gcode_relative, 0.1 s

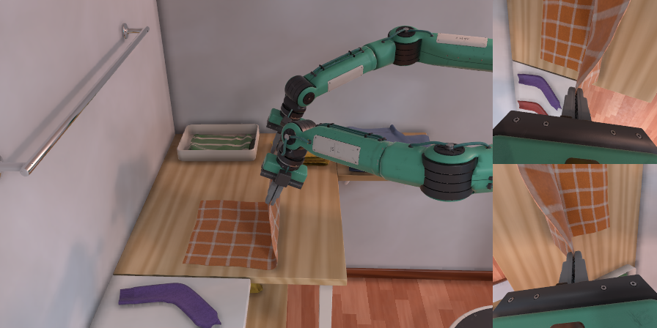R 847 -176 1001, 37 0 -93, 93 0 37, 2. L 844 90 1001, 38 0 -93, -93 0 -38, 2. Base. Camera 746 1246 1807, 12 -85 -51, -99 -10 -6

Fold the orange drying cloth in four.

T1 G91 G1 X-2.0 Y0.0 Z0.0 A0.0 B0.0 C0.0 S0.2
T2 G91 G1 X-2.7 Y0.4 Z-0.2 A0.0 B0.0 C0.0 S0.1
M100 (base) 2.6 0.3 0.0
